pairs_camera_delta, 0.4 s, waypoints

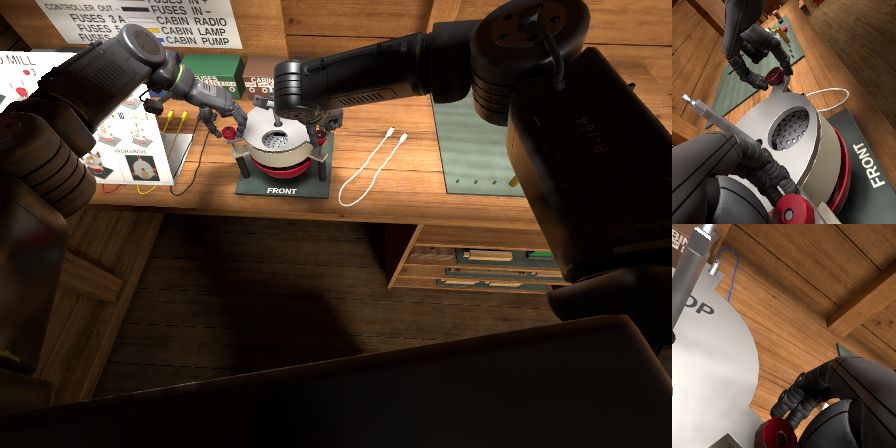R -35 -194 645, 0 50 87, 39 -80 46, 33, tips 13 16 104, 20 62 106, 5 62 105, -8 34 55, -18 33 50. L -239 -205 649, 0 50 87, -97 20 -12, 32, tips 12 -17 105, 20 -62 105, 5 -61 105, -8 -34 56, -18 -33 50. Base. Camera 1445, 0 -50 -87

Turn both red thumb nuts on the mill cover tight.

R: position x=+0 y=+0 z=+0 grip=-3 thumb thumb_x=-1 thumb_y=+1 thumb_z=+0 index index_x=+0 index_y=-1 index_z=+0 middle middle_x=+0 middle_y=-2 middle_z=+0 ring ring_x=+0 ring_y=+0 ring_z=+0 little little_x=+0 little_y=+0 little_z=+0 | L: position x=+0 y=+0 z=+0 rotation rx=+0.0 ry=+0.1 rz=+0.0 grip=-1 thumb thumb_x=+0 thumb_y=+0 thumb_z=+0 index index_x=+0 index_y=-1 index_z=+0 middle middle_x=+0 middle_y=+0 middle_z=+0 little little_x=+0 little_y=+0 little_z=+0 | base forward=+0 left=+0 turn_left=+0.0
